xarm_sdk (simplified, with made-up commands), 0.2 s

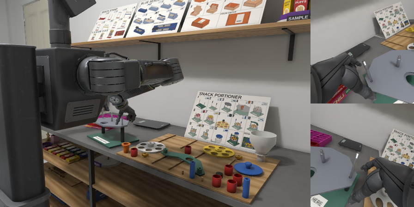R 453 139 134, 6 37 -93, 99 -13 2, 76, tips 12 -7 104, 19 80 107, 5 84 105, -9 34 55, -18 33 50. L 499 390 153, -5 -39 -92, -99 17 -2, 54, tips 13 6 104, 12 -85 105, 5 -36 62, -8 -34 55, -18 -32 50. Base. Camera -337 -715 420, 76 63 -16, 64 -77 1
right.set_servo_cartesian([453.4, 138.8, 134.2, 179.0, -21.8, 82.7])
right.set_gripper_position(805)
right.move_thumb(12.4, -6.7, 104.3)
right.move_index(19.2, 80.4, 106.8)
right.move_middle(5.4, 84.0, 105.2)
right.move_ring(-8.6, 34.0, 55.0)
right.move_little(-17.6, 32.5, 49.7)
left.set_servo_cartesian([498.9, 389.7, 152.9, -179.0, -23.1, -100.2])
left.set_gripper_position(572)
left.move_thumb(12.8, 6.1, 104.4)
left.move_index(12.3, -85.1, 105.1)
left.move_middle(5.3, -36.4, 61.9)
left.move_ring(-8.2, -33.9, 55.3)
left.move_little(-17.6, -32.4, 50.0)
base.move(0.0, 0.0, 0.0)

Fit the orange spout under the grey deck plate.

right.set_servo_cartesian([425.5, 107.0, 116.8, 179.4, -11.9, 86.1])
right.set_gripper_position(734)
right.move_thumb(12.4, -1.7, 104.3)
right.move_index(19.5, 82.8, 105.1)
right.move_middle(5.3, 80.6, 105.2)
right.move_ring(-8.6, 34.1, 55.2)
right.move_little(-17.5, 32.6, 48.8)
left.set_servo_cartesian([499.4, 386.5, 206.4, -178.4, -17.1, -103.9])
left.set_gripper_position(574)
left.move_thumb(12.8, 6.2, 104.4)
left.move_index(12.4, -85.0, 105.2)
left.move_middle(5.3, -36.4, 61.3)
left.move_ring(-8.2, -34.0, 55.4)
left.move_little(-17.9, -32.9, 49.6)
